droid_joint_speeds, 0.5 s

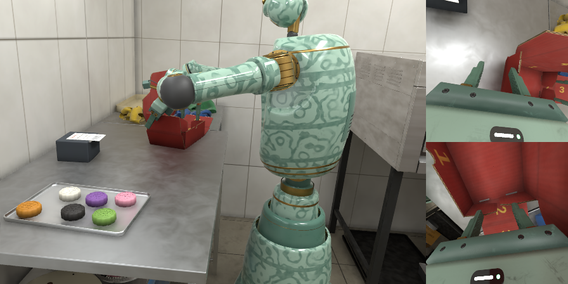R joints 79 26 -72 89 113 -120 7, 527 -119 80, 0 1 -100, 100 4 0, 63. L joints 84 55 -84 122 71 -78 103, 532 189 123, 58 -19 -79, 5 -96 26, 55. Torso joints 290. Base. Camera -151 1270 445, 36 -89 -30, -92 -39 5

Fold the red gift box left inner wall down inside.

[0.00, 0.00, 0.00, 0.00, -0.01, 0.00, 0.00, 0.42, 0.06, -0.44, -0.07, -0.12, 0.00, -0.26, 0.36, 0.50, 0.002, 0.000, 0.000, -0.002]
